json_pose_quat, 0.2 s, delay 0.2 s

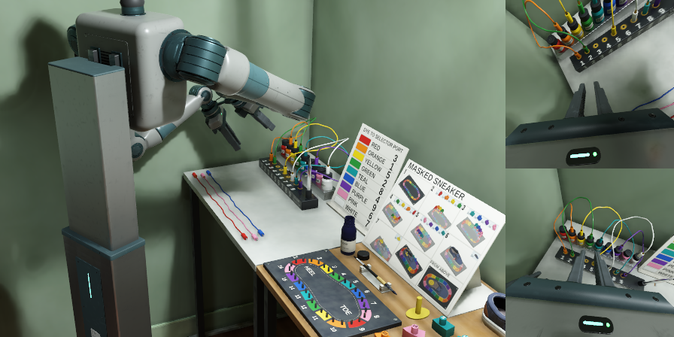R 674 35 1049, 69 -18 -70, -24 -97 2, 21. L 656 182 941, 47 -25 -84, -74 -64 -22, 21. Base. Camera -1036 -1378 1813, 69 61 -39, 66 -75 -1
{"right": {"position": [0.674, 0.035, 1.049], "rotation": [0.055, 0.917, -0.109, 0.380], "gripper": 0.021}, "left": {"position": [0.656, 0.182, 0.941], "rotation": [0.008, 0.861, -0.424, 0.280], "gripper": 0.021}, "base": [0.000, 0.000, 0.000]}

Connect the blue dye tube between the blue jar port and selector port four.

{"right": {"position": [0.580, -0.025, 1.034], "rotation": [0.059, 0.972, 0.036, 0.225]}, "left": {"position": [0.630, 0.203, 0.932], "rotation": [-0.080, 0.816, -0.542, 0.184]}}
